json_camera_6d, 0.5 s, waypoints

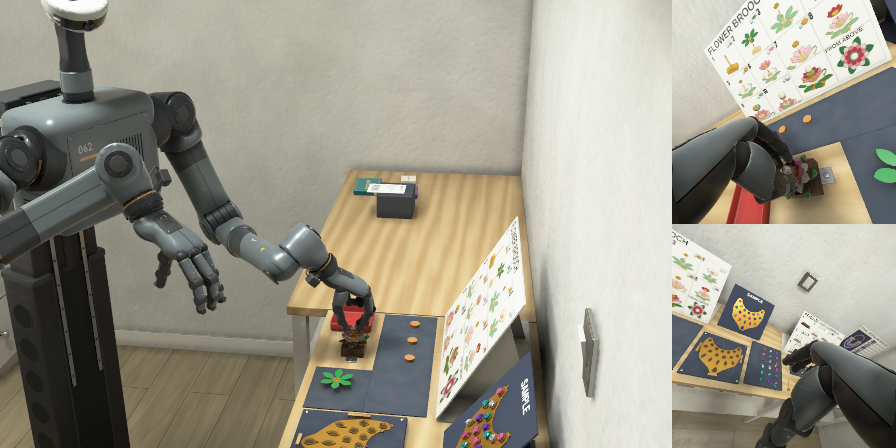R -240 106 1358, 2 92 38, 84 20 -51, 96, tips 17 -13 122, 29 106 123, 6 107 125, -18 107 121. L 37 216 1834, 0 92 40, -98 9 -19, 19, tips 17 -29 124, 25 -64 125, 6 -64 125, -13 -41 63. Base. Camera 967, -2 -92 -38
{"right": {"position": [-0.240, 0.106, 1.358], "rotation": [0.546, -0.330, 0.770, 0.838, 0.196, -0.510], "gripper": 0.096, "thumb": [0.017, -0.013, 0.122], "index": [0.029, 0.106, 0.123], "middle": [0.006, 0.107, 0.125], "ring": [-0.018, 0.107, 0.121]}, "left": {"position": [0.037, 0.216, 1.834], "rotation": [0.212, 0.390, -0.896, -0.977, 0.089, -0.192], "gripper": 0.019, "thumb": [0.017, -0.029, 0.124], "index": [0.025, -0.064, 0.125], "middle": [0.006, -0.064, 0.125], "ring": [-0.013, -0.041, 0.063]}, "base": [0.000, 0.000, 0.000]}

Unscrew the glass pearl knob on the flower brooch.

{"right": {"position": [-0.240, 0.105, 1.358], "rotation": [0.546, -0.329, 0.771, 0.838, 0.195, -0.510], "gripper": 0.096, "thumb": [0.017, -0.013, 0.122], "index": [0.029, 0.106, 0.124], "middle": [0.006, 0.107, 0.125], "ring": [-0.018, 0.107, 0.121]}, "left": {"position": [0.036, 0.215, 1.835], "rotation": [-0.786, 0.250, -0.565, -0.618, -0.306, 0.724], "gripper": 0.019, "thumb": [0.017, -0.029, 0.124], "index": [0.025, -0.065, 0.125], "middle": [0.006, -0.064, 0.125], "ring": [-0.013, -0.040, 0.066]}, "base": [0.000, 0.000, 0.000]}
